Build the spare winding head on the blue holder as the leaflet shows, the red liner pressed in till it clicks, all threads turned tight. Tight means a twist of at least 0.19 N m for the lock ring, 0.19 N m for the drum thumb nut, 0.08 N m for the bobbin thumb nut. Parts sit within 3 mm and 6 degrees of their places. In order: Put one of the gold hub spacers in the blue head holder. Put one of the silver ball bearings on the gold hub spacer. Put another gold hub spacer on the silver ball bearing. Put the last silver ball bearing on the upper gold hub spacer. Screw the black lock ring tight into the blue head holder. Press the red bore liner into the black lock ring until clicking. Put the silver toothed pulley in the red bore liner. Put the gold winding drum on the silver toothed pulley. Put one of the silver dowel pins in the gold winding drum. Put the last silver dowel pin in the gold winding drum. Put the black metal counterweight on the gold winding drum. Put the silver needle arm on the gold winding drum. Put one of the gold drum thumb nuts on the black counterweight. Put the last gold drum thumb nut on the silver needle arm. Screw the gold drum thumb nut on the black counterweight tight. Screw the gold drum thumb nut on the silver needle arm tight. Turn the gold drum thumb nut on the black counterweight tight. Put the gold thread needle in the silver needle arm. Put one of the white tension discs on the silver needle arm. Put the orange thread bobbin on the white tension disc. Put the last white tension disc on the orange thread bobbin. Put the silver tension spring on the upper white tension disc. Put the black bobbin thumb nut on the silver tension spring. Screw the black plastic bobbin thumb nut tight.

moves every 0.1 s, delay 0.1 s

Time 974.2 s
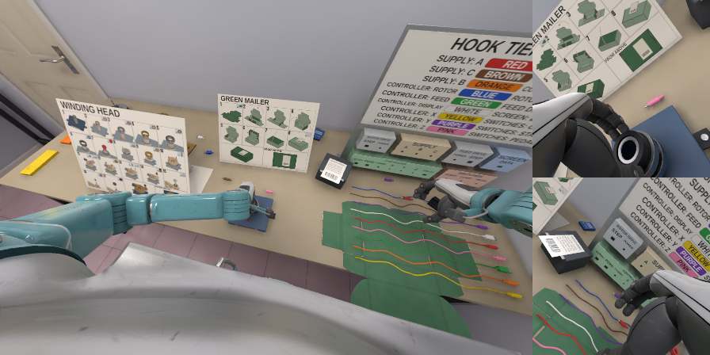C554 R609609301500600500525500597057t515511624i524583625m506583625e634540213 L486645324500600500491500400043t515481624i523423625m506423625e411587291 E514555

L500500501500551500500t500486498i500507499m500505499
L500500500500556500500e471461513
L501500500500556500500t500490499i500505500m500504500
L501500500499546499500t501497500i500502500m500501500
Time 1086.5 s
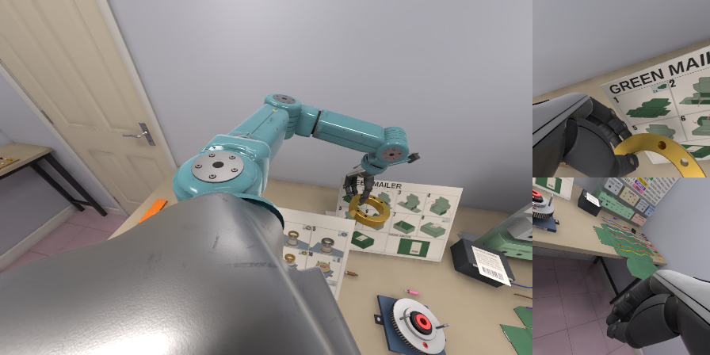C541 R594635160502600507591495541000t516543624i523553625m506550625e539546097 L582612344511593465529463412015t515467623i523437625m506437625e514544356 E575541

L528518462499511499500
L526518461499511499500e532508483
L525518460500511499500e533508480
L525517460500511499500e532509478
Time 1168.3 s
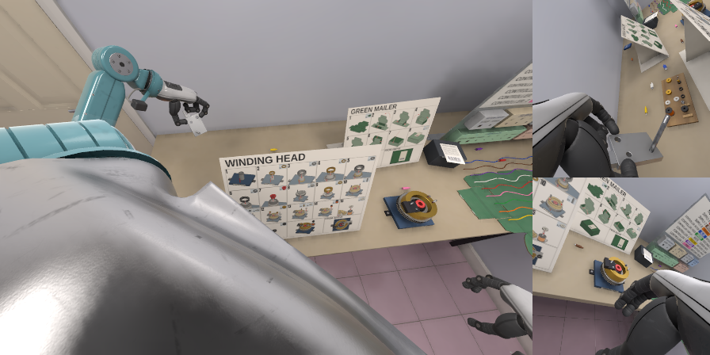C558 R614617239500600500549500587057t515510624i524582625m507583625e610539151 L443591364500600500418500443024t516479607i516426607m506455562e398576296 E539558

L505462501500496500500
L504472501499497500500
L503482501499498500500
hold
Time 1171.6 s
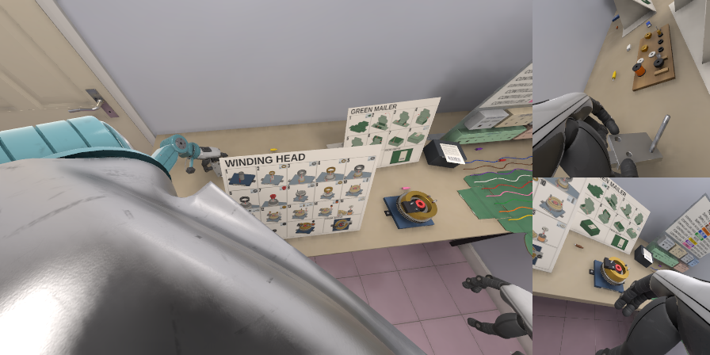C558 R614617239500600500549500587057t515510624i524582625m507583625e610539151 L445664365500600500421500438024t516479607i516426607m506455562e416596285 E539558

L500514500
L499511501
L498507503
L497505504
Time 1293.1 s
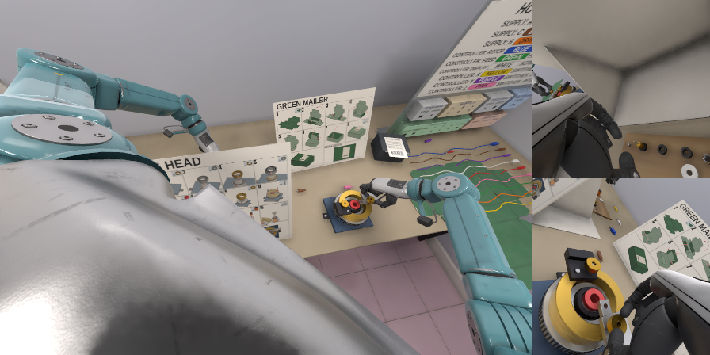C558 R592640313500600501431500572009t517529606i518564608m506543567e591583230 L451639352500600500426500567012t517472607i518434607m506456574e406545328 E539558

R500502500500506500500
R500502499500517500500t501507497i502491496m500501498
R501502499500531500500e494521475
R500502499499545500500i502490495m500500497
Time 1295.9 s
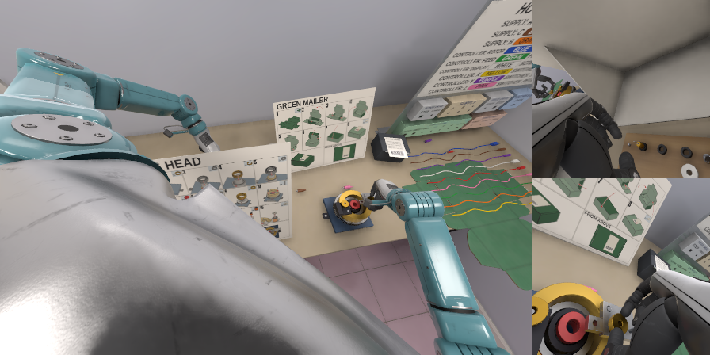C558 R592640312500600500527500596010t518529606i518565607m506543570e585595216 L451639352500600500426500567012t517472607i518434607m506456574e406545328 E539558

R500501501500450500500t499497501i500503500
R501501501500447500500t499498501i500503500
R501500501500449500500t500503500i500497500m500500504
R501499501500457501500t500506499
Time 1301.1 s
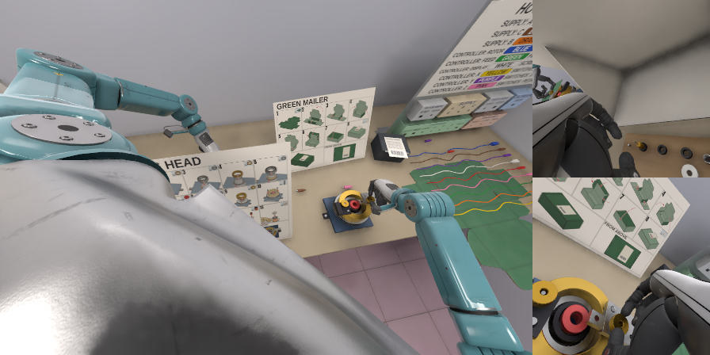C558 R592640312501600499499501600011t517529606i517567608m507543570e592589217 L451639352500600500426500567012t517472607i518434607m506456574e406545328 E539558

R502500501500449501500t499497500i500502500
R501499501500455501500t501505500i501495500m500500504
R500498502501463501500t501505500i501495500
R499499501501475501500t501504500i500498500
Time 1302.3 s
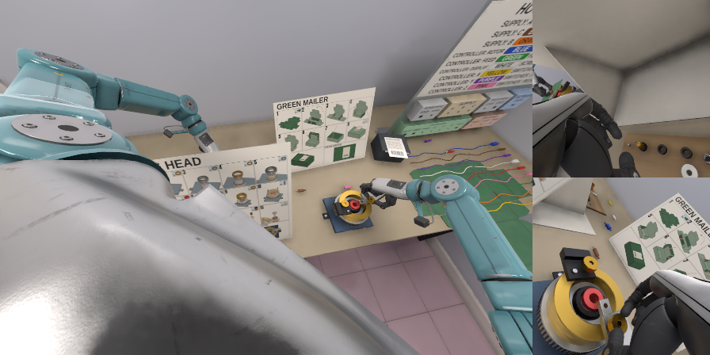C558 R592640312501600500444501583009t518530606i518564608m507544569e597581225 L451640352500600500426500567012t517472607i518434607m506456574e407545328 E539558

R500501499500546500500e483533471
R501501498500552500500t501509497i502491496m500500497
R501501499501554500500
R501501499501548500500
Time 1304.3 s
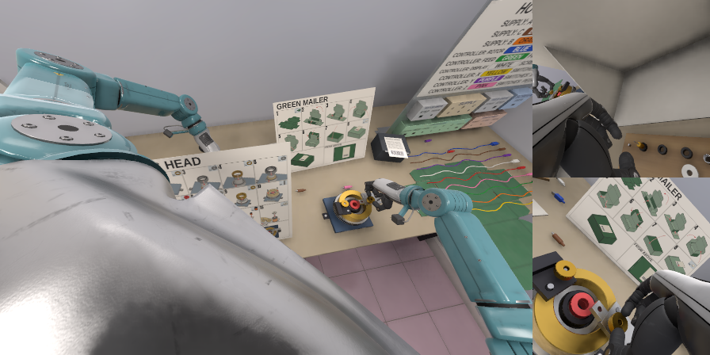C558 R592640312500600499495501600009t517530606i518565607m507544571e593588217 L451639352500600500426500567012t517472607i518434607m506456574e406545328 E539558

R499500500501544500500m500500497
R500500500501534499500t501504499i500496499
R500501501500512499500t500502499i500499499m500500501
R500501501500488500500t500500499i500501500m500500502
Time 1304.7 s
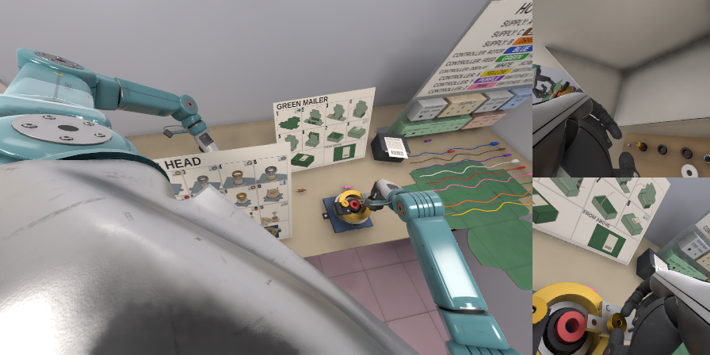C558 R593640312500600500540500592009t517530606i518565607m507544568e585594216 L451639352500600500426500567012t517472607i518434607m506456574e407545328 E539558

R500501501499466500500t500499500i500502500
R500502500499453500500t500498500i500503501
R501501500500449500500t499497500
R501500501500449500500i499502500
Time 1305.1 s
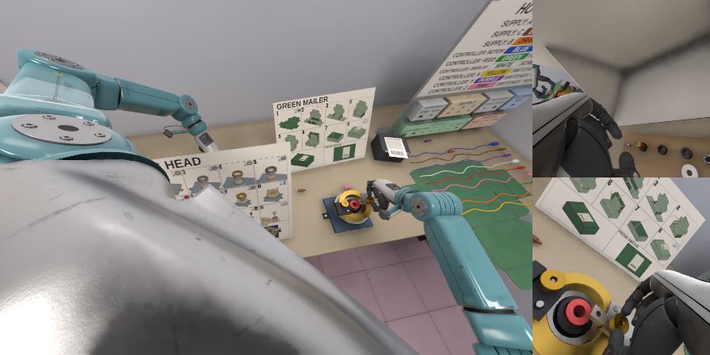C558 R592641312501600499482501598013t517528606i518568608m507544570e595586218 L451639352500600500426500567012t517472607i518434607m506456574e406545328 E539558

R501499501500454500500t501505500i499500500m500500504
R500499501500462501500t502504501
R499499501500479501500t501504500
R500499501500503500500
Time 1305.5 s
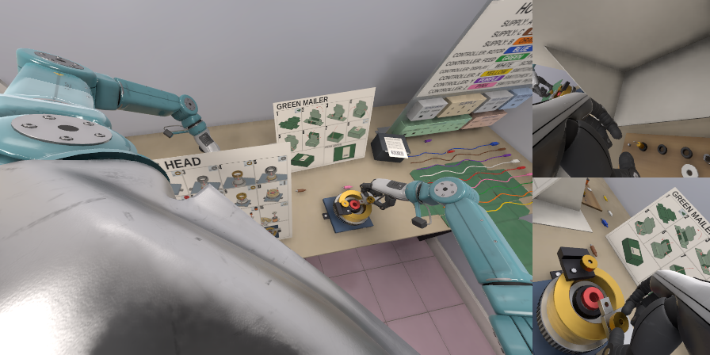C558 R592640312500600500435500576010t518530607i517568608m507543574e596580228 L451639352500600500426500567012t517472607i518434607m506456574e406545327 E539558

R500500500500525500500t500500499i501497499
R499501499500540500500t500503498i501494498m500500497e492525471
R499500499501549500500t500501499i500497499
R500500499501553500500t501502499i500497499m500500497e475529480
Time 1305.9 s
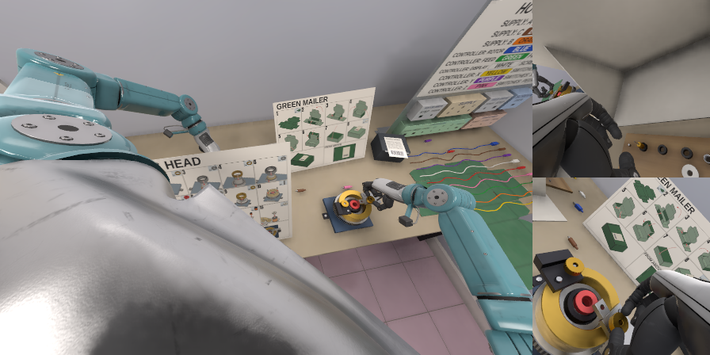C558 R592640312500600499480501598009t517530606i518566607m507544572e593587218 L451639352500600500426500567012t517472607i518434607m506456574e406545328 E539558

R500500499501552500500m500500497
R500500499501544500500
R500500500500529499500i500498500m500500499e483510503
R500501500500504499500t500501500i500499500m500500501
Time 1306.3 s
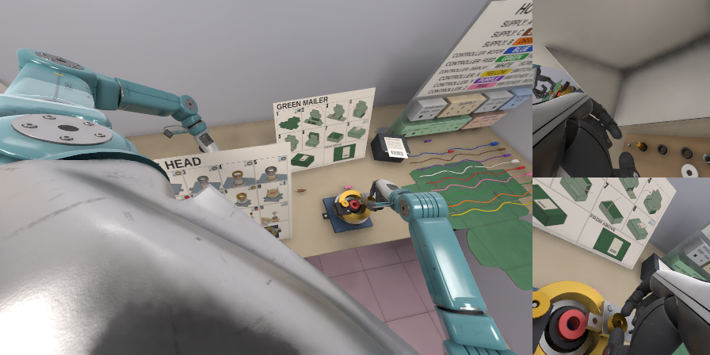C558 R592640312500600500540500592009t517530606i518565607m507544569e583595216 L451639352500600500426500567012t517472607i518434607m506456574e407545328 E539558

R500501501500481499500t500499500i500501500m500500502
R500501500499462500500t500499500i500502500
R501501500499452500500t499497500i499503500
R502501501500449500500
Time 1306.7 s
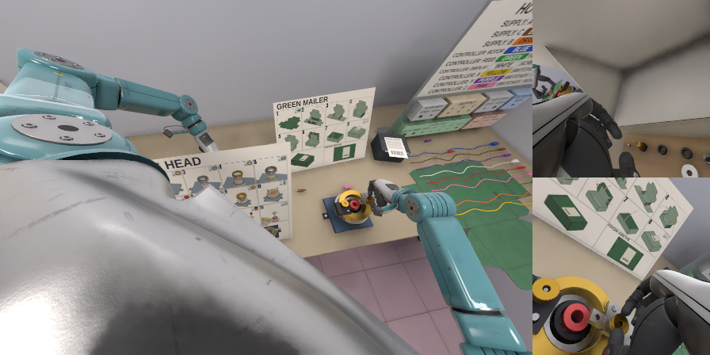C558 R592640312501600499495501600012t517529606i517567607m507544571e592589217 L451639352500600500426500567012t517472607i518434607m506456574e406545328 E539558

R502500501500450500500t500500501i500501501m500500503
R501499501500456501500t501504501
R500498501500465501500
R499499501500486501500t501504500
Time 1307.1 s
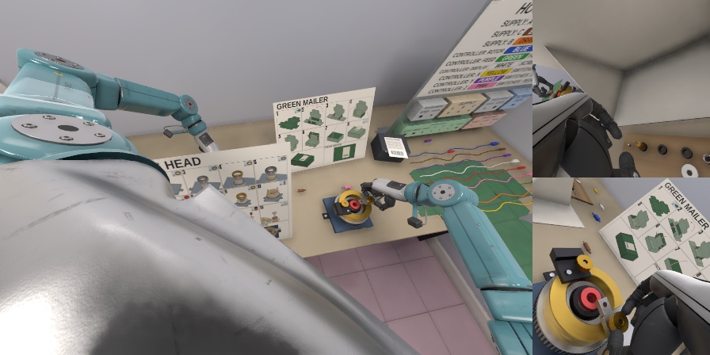C558 R593640312501600500438501578011t517530607i517568608m507544574e596580227 L451639352500600500426500567012t517472607i518434607m506456574e406545327 E539558

R500500500500510500500t500499500
R499500499500530500500t500501498i500496498m500500499e499517475
R499500499500543500500t500504497i501493497m500500497e488528470
R500500500501551500500t501507497i502491497
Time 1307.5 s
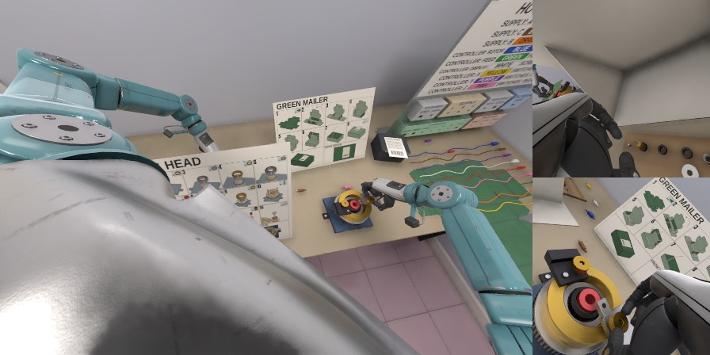C558 R592640312500600499467501595009t517530606i517566607m507544573e594586220 L451639352500600500426500567012t517472607i518434607m506456574e406545328 E539558

R500500500501554500500i501494498m500500497
R500500499501550499500t501508498i501493498m500500497
R500500500500540499500t501508497m500500497
R501500500500522500500t501504498i501496498m500500499
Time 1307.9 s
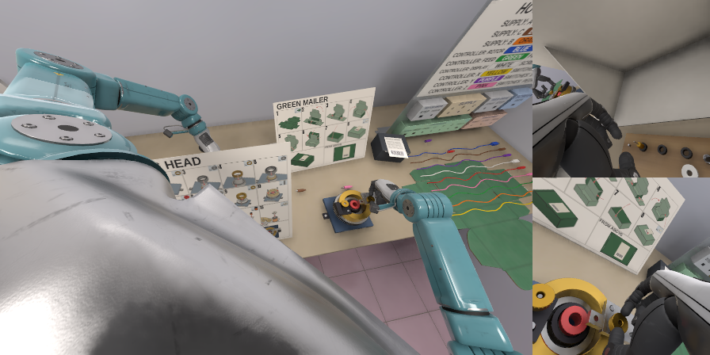C558 R592640312500600500535500594009t517531606i518566608m507544569e583596216 L451639352500600500426500567012t517472607i518434607m506456574e406545328 E539558

R501500500500497500500t500500499i500499500m500500502
R501500501500474499500t500499500i500501500
R501501501499458499500t499498500i500502500
R501501500499450500500t499497501i500503500
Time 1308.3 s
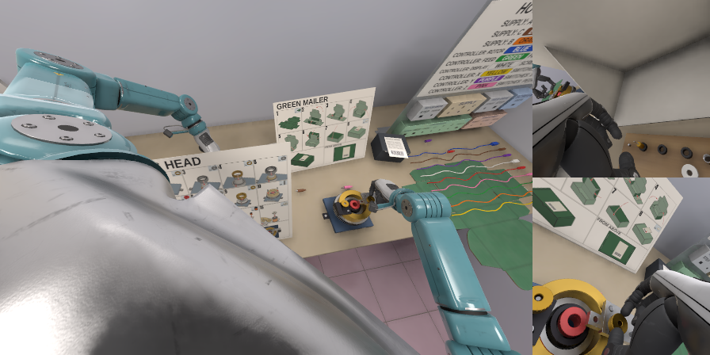C558 R592640312501600499509501600011t518529606i518566608m507544571e589592216 L451639352500600500426500567012t517472607i518434607m506456574e406545328 E539558

R501501500500447501500t499498500
R501500501500449501500t500504500i499500500m500500503e516472527
R500499502501458501500t501505500i499500500
R500498501501472501500
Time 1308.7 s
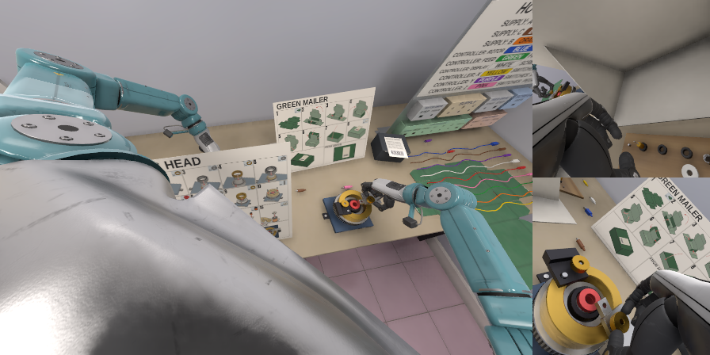C558 R593640312501600500443501582010t517530606i517568608m507544573e596581225 L451639352500600500426500567012t517472607i518434607m506456574e406545327 E539558

R499499500500496501500t500499500
R500500500499518500500t500501498i500496499m500500499
R500500499499536500500t500504497i501493498m500500497
R500500499500545500500t501507497i502492497e494520472
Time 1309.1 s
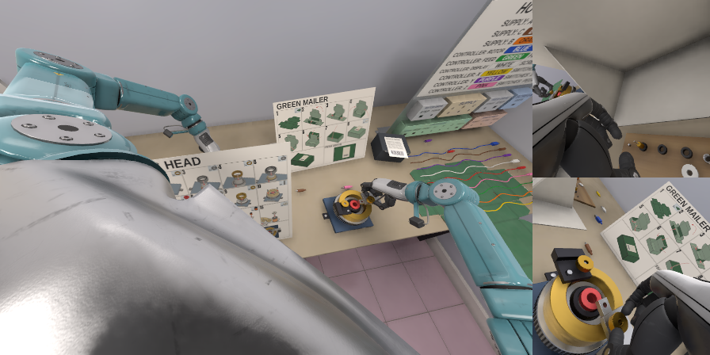C558 R593640312500600499458501591009t517531606i517566607m507544573e596583222 L451639352500600500426500567012t517472607i518434607m506456574e406545327 E539558

R499501499501549500500t501505498i501495498m500500497
R499501499501551500500t502507498i501494498m500500497
R499500500501546500500i501493497m500500497
R499500500500537499500m500500497
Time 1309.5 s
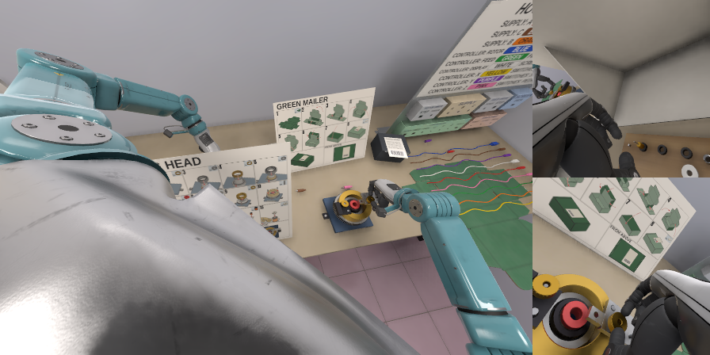C558 R593640312500600500526500597009t517531606i518565607m507544569e588593216 L451639352500600500426500567012t517472607i518434607m506456574e406545328 E539558

R499501501500517499500t501504499i501497499m500500499
R500501501500493500500t500500499i500501500m500500502
R500501501500470500500t500499499i500502500
R499502501499455500500t500498500i500502500
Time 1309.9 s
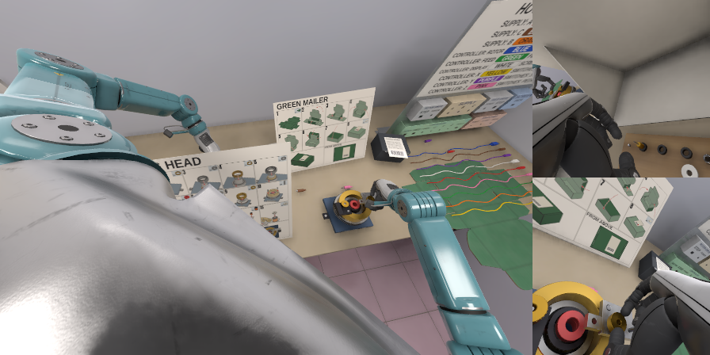C558 R592640312500600500522500598010t517530606i518566607m507544569e589592216 L451639352500600500426500567012t517472607i518434607m506456574e406545328 E539558

R500502500499449500500t499497500i499503500
R502500500500449500500
R502499501501452500500t501504501i499500501m500500504
R500499501501460501500t502504501i500500501
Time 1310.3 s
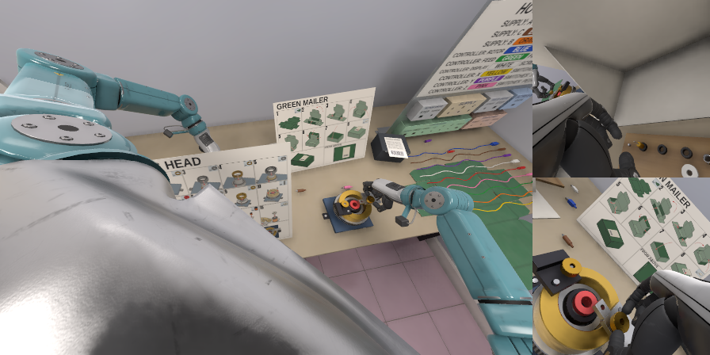C558 R593641312501600500453501588013t516528606i517569607m507544571e597582223 L451639352500600500426500567012t517472607i518434607m506456574e406545328 E539558

R499499501500471501500
R500499501500485500500i500501500
R500499501500495500500t500500499i500497499
Rt500503497i501493497m500500497
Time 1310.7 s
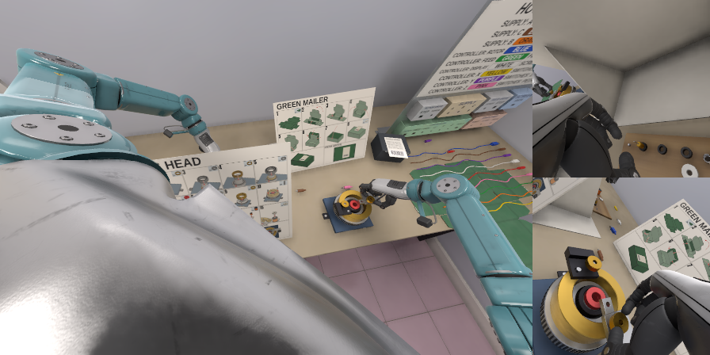C558 R592640312500600500431500572010t518531607i517569608m507544574e595579229 L451639352500600500426500567012t517472607i518434607m506456574e406545328 E539558

Rt500506496i502491496
Ri501493497m500500497
R501500500500508499500t500508497i501493498m500500497
R501500499500520500500m500500497
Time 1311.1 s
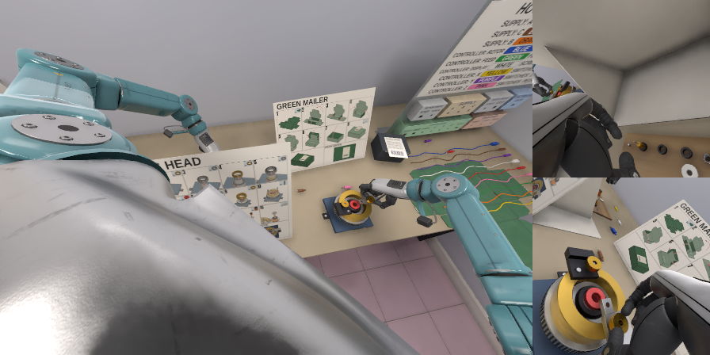C558 R592640313501600500434500575009t518530606i518566607m507544570e596579228 L451639352500600500426500567012t517472607i518434607m506456574e406545327 E539558

R500501499500533500500m500500497e500518473
R500501499500544500500t501508496m500500497e489527471
R500501499500550500500
R500501499500553500500m500500497e473528484
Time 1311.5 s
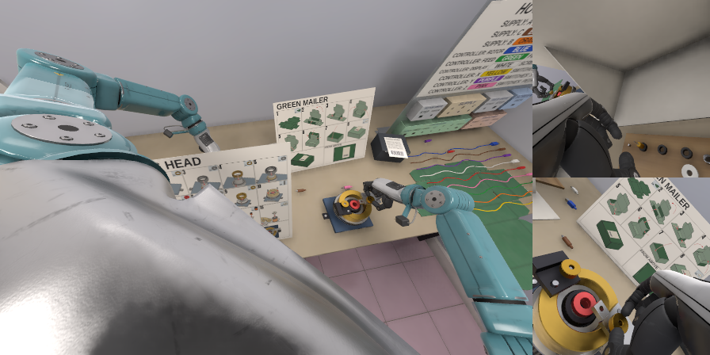C558 R592640312500600499486501599009t517531607i518566607m507544567e593589218 L451639352500600500426500567012t517472607i518434607m506456574e406545328 E539558

R501501499501550500500
R501500499501541500500
R501500499500522500500t501505498i501496499e488506503
R501500500499497500500t500501500i500499500m500500501
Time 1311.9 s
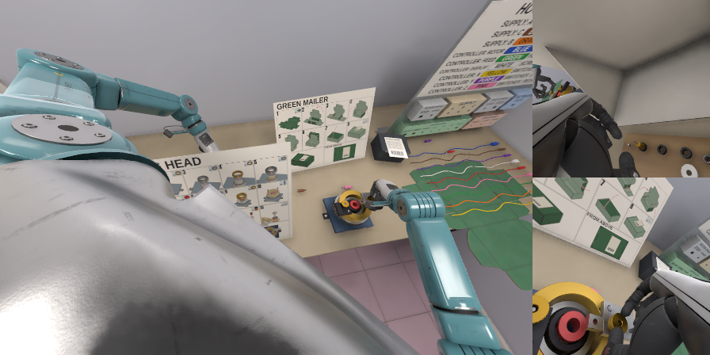C558 R592640312500600500541500591009t518530607i518565607m507544565e583596216 L451639352500600500426500567012t517472607i518434607m506456574e407545328 E539558

R501501500499474499500t500499500i500501500
R500501500499458500500t499498500i500502500
R500502500500450500500t499497500i500503500
R500501501500448501500t499497500
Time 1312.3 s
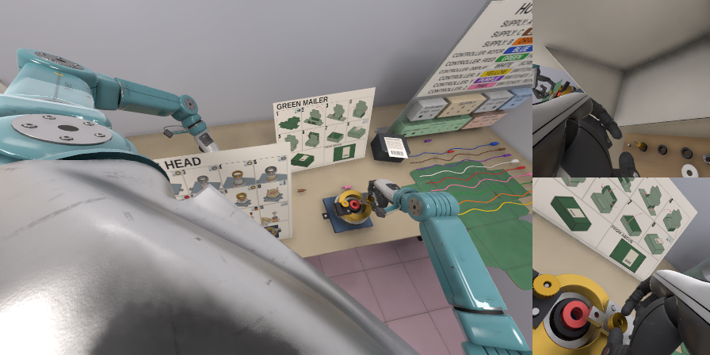C558 R592641312501600499490501600012t518529607i518567607m507544565e593589217 L451639352500600500426500567012t517472607i518434607m506456574e406545328 E539558

R501500501500450501500t500503500m500500509
R500499501500458501500t500505500i499500501
R499499501501470501500i499500501
R499499501501493501500
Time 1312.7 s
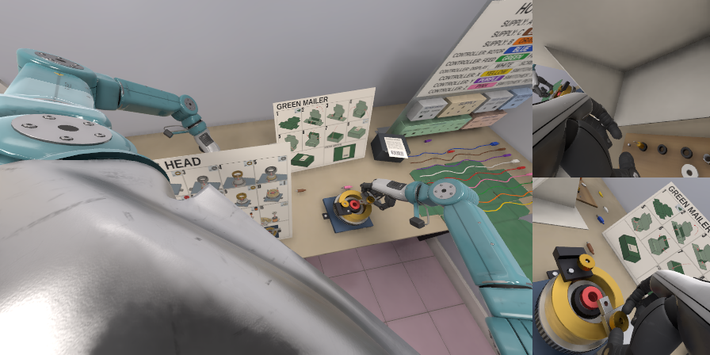C558 R593641312501600500436500577010t518531607i517569608m507544574e595581227 L451639352500600500426500567012t517472607i518434607m506456574e406545327 E539558

R499499500500516500500t500498499i500498499
R499500499499535500500t500502498i501495498m500500498
R499500499500545500500t500505497i501492497m500500497
R499500499501549500500t501506497i501493497
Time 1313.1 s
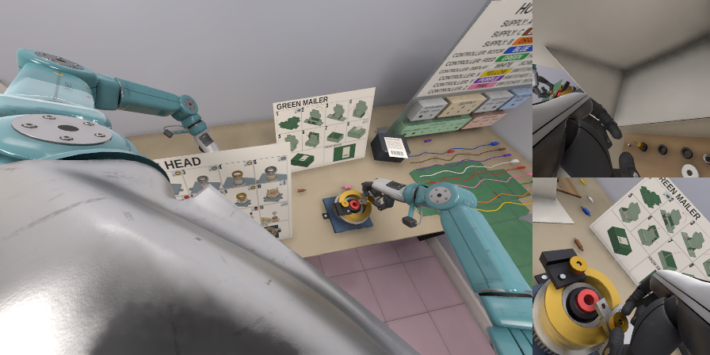C558 R592640312501600499472501596009t517531606i517566607m507544573e596585219 L451639352500600500426500567012t517472607i518434607m506456574e406545328 E539558

R499500499501551500500i501494498m500500497
R500500500501547500500t502506497m500500497
R500500500501538500500t501507497i501493498m500500497
Rt500504498i500497499m500500499
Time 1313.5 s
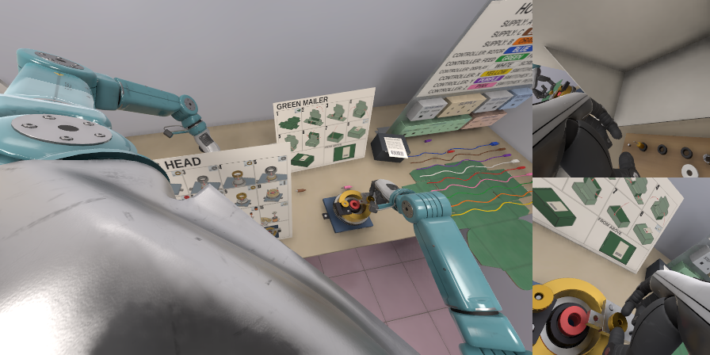C558 R593640312500600500536500593009t517531606i518565607m507544569e587593216 L451639352500600500426500567012t517472607i518434607m506456574e407545328 E539558

R500500500500495500500t500501500i500501500m500500502
R500501501499473500500t500499500i500502500
R500501501499458500500t500498501i500503500
R501501500499451500500t500497501
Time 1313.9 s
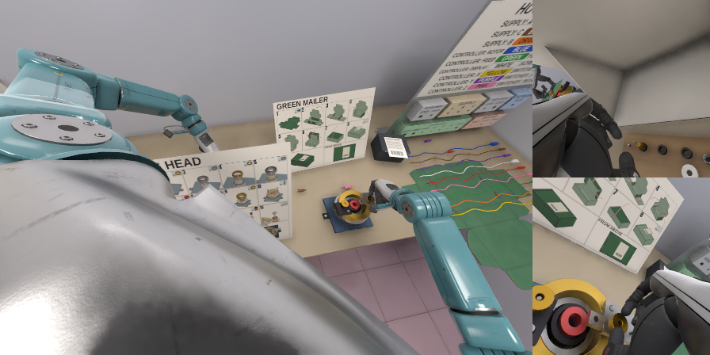C558 R592641312501600499507501600011t517530606i518567607m507544571e592590216 L451639352500600500426500567012t517472607i518434607m506456574e406545328 E539558

R502501501500450500500i500501500
R502500501500452501500t500503500i500498501m499500503
R500499501500459501500t500506499i500496501
R499498501501470501500t500505499i499501500
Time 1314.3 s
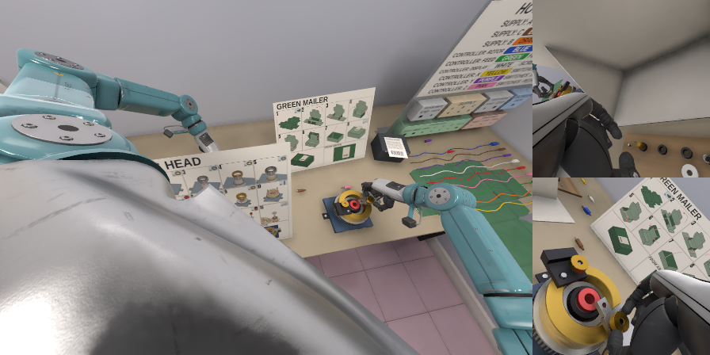C558 R593641312501600500444501583010t517531607i517567608m506544573e597580225 L451639352500600500426500567012t517472607i518434607m506456574e406545328 E539558

R499499500500493500500t500500499i500499500m500500501
R500500500500516500500t500500498i500496498
R499501499500535500500t500504497i501493497m501500497e496521473
R499500499500546500500t501504498i501494498e485530471
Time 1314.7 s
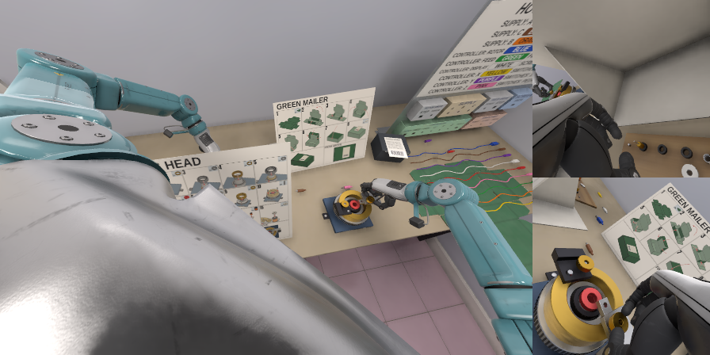C558 R592641312501600500456501590009t517531605i517566607m506544573e596583222 L451639352500600500426500567012t517472607i518434607m506456574e406545328 E539558

R500500499500552500500i501496499m500500497
R500500499501554500500i501495499m500500497
R500500499501547500500t501505499i501495498m500500497
R501500500501537500500
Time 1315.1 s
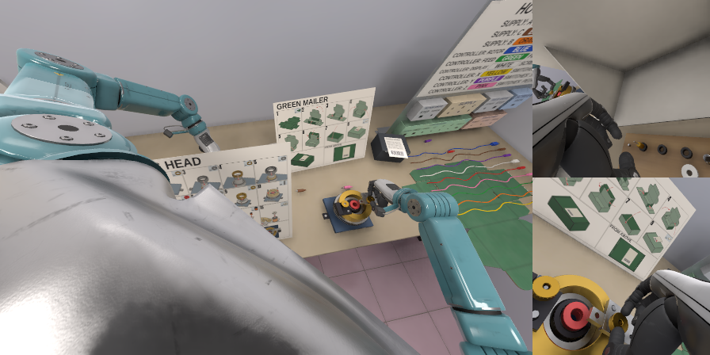C558 R592640312500600500527500596009t517531606i518566608m506544569e586594216 L451639352500600500426500567012t517472607i518434607m506456574e406545328 E539558

R501500500500515499500t500502499i500497499m500499500e493504502
R501500500500490499500t500500499i500501500m500500502
R501501501499468499500t500499499i500502500
R500502500499454500500t499498500i500503500
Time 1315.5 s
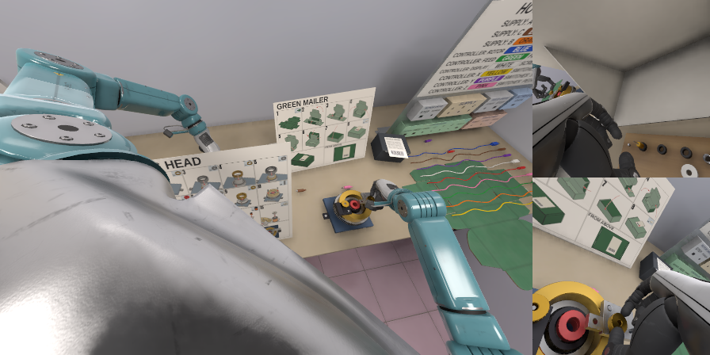C558 R592640312501600499521500598010t518530605i518566607m507544570e588592216 L451639352500600500426500567012t517472607i518434607m506456574e406545328 E539558

R500501500500449500500t500497501i500503500
R501500501500449501500t500497500
R501499501500453501500t501504501i499500500m500500504
R500498502501461501500i499500500
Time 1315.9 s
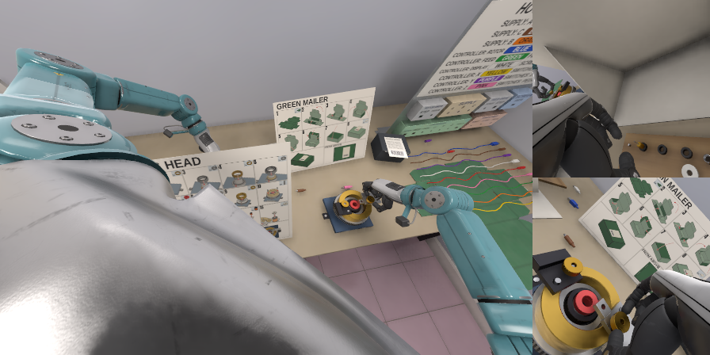C558 R592641312501600499452501588013t517528606i517569607m507544571e596582223 L451639352500600500426500567012t517472607i518434607m506456574e406545328 E539558

R500499501501476501500t500504500
R500499501500500500500t499498500
R500500500500523500500t499499498i500497499m500500499
R499500499500539500500t500501499i501496499m500500497e492524471
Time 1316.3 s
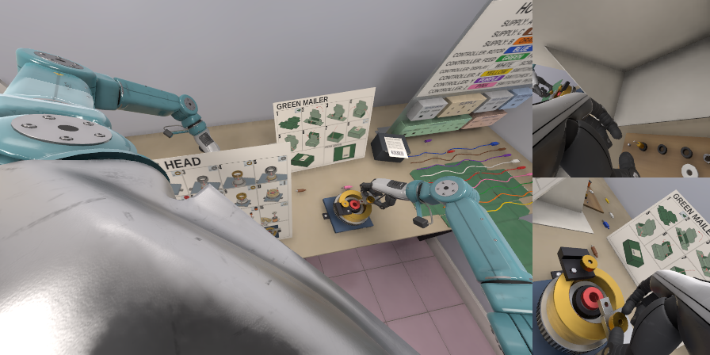C558 R593640312501600500447501585012t517530606i517569607m507544574e596582224 L451639352500600500426500567012t517472607i518434607m506456574e406545327 E539558

R499500499500548500500e482530472
R500500499500553500500t501503499i501497499m500500497
R501500499501553500500m500500497
R501500499501544499500i500498500
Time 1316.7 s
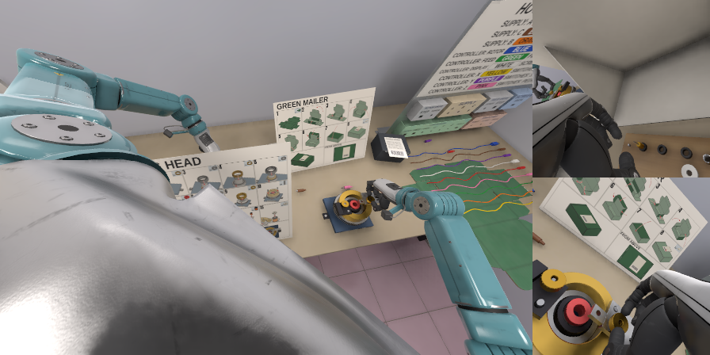C558 R592640312500600499516501599009t517531605i518566607m507544570e588593216 L451639352500600500426500567012t517472607i518434607m506456574e406545328 E539558

R501500500500531499500t500501500m500500499
R500500500500507499500i500499500m500500501e497501501
R500501500500484500500t499500500i500501500
R501501500500463500500t500499500i500502500
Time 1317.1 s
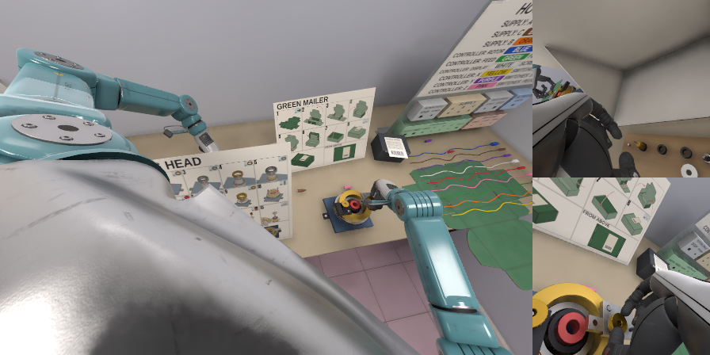C558 R592640312500600500531500595009t517531606i518566607m507544570e585594216 L451639352500600500426500567012t517472607i518434607m506456574e407545328 E539558

R500501500499451500500t500497501i500503500
R501501501500447500500t500498500
R500500501500448501500t500499500i499501501m500500504
R500499501500455501500t500505500
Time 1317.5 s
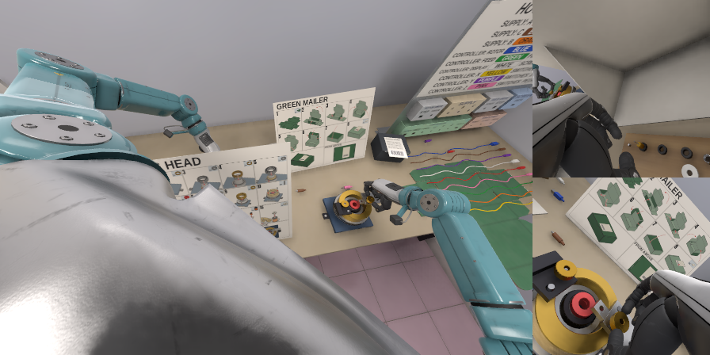C558 R593641312501600499461501592013t517529606i518569607m507544571e595584221 L451639352500600500426500567012t517472607i518434607m506456574e406545328 E539558

R499498502501464501500
R500499501501486501500t500504500
R500499500500510500500t500498499i500499499
R500501499499530500500t500500498i501496498m500500499
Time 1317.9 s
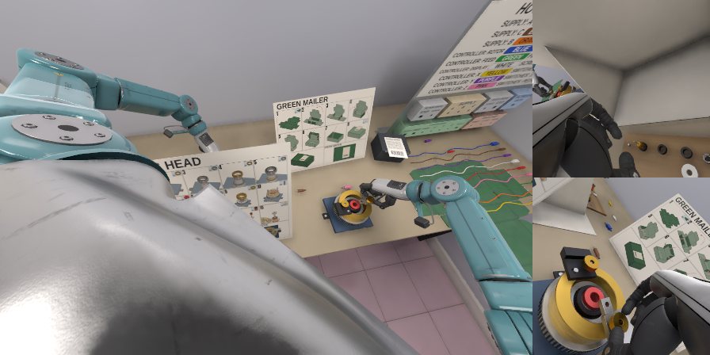C558 R593640312500600500441500581010t517531606i517569608m507544574e596581226 L451639352500600500426500567012t517472607i518434607m506456574e406545328 E539558

R500501499500542500500m500500497
R499500499500548500500t500502499
R499500499501551500500m500500497e481524483
R501500500501549500500i500497500m500500497
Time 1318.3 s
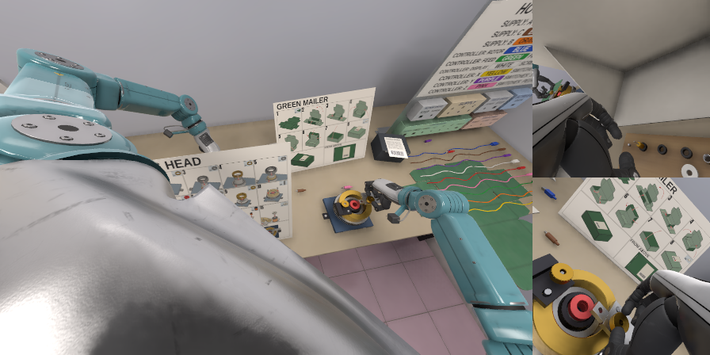C558 R592641312500600499502501600009t517531605i518567606m507544571e592589216 L451639352500600500426500567012t517472607i518434607m506456574e406545328 E539558

R501500500501541500500t501503500m500500497
R501500500500527499500t501502500i500498500m500500499
R500501500500503499500t500501500i500501500m500500501
R500501500500479500500t500500499i500502500m500500502
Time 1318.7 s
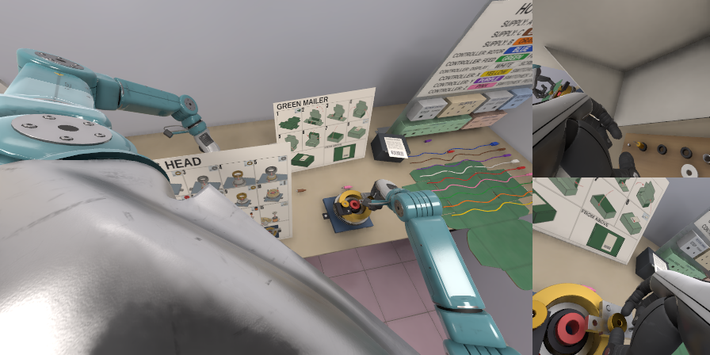C558 R593640312501600500538500592009t517530606i518566607m507544569e586594216 L451639352500600500426500567012t517472607i518434607m506456574e407545328 E539558

R500502500499461500500t500499500i500503500
R501501501499452500500t500498500
R501500501500450501500t500497500
R501499501500450501500t500499500i500500501m500500504
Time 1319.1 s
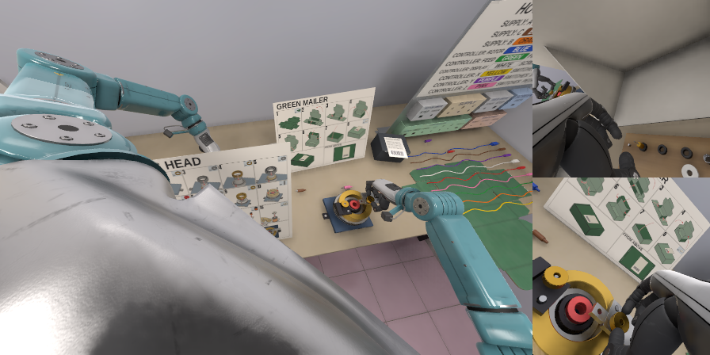C558 R592641312501600499477501597012t517529606i518569607m507544570e596585219 L451639352500600500426500567012t517472607i518434607m506456574e406545328 E539558

R501499501500456501500t500504501i500496501
R500498502501465501500t500504501i499501501
R499499501501478501500
R499499500500490500500t500498499i500498499
